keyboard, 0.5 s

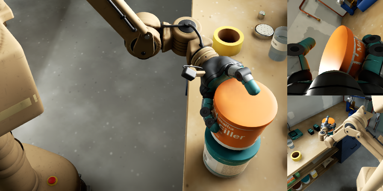R 208 571 448, 49 11 -86, -5 99 9, 118, tips 0 -60 119, 65 37 117, -65 37 117. Camera 1695, 0 77 64, 100 0 0

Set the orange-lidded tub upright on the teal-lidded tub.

> a2 f22 w1 k1 l1 x15
